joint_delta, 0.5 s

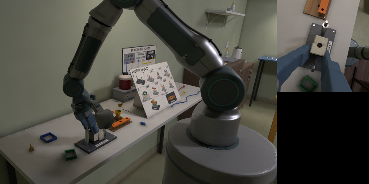R joints -38 43 110 -31 40 -38, 455 225 76, 8 -36 -93, -97 -23 0, 31. Torso joints 251. Base. Camera -284 595 542, 73 -60 -33, -62 -78 5

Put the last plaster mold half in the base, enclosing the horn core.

R487526484469525538492 B500500500
